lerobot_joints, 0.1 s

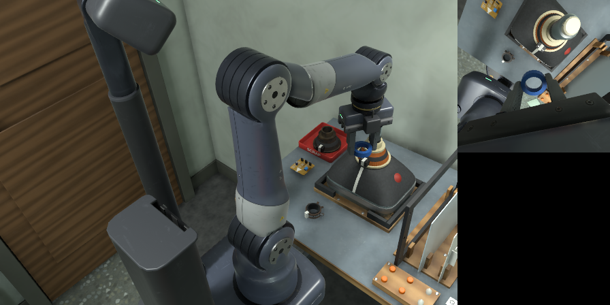R joints 4 9 97 0 75 -59, 399 -20 249, 0 1 -100, 83 -56 -1, 45. Torso joints 432. Camera -309 -427 960, 45 60 -66, 72 -69 -13
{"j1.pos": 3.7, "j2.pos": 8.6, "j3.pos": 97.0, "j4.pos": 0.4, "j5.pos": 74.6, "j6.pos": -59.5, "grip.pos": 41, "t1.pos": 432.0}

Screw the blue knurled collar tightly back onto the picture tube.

{"j1.pos": 2.5, "j2.pos": 11.2, "j3.pos": 87.3, "j4.pos": 0.3, "j5.pos": 81.8, "j6.pos": -67.7, "grip.pos": 30, "t1.pos": 432.0}
